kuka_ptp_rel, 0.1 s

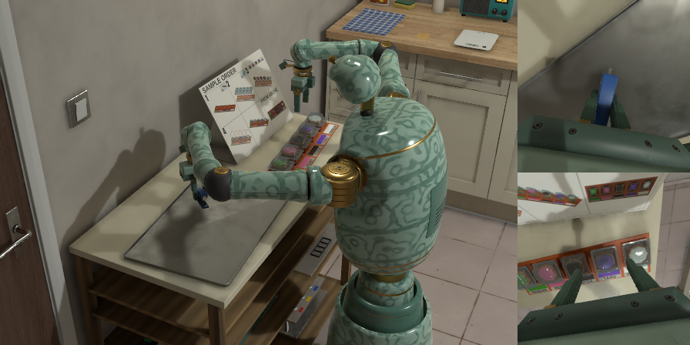R joints 138 67 -121 100 139 -109 60, 489 -404 136, 0 1 -100, 7 -100 0, 79. L joints 103 31 -91 82 127 -113 47, 578 183 55, -3 4 -100, -66 -75 -1, 21. Torso joints 237. Base. Camera -431 1733 1275, 39 -76 -53, -89 -45 -1

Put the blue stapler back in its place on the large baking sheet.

L: PTP_REL {A1 -0.03, A2 2.57, A3 -0.02, A4 -0.75, A5 -0.53, A6 0.63, A7 0.86}
L: GRIP(14.6)
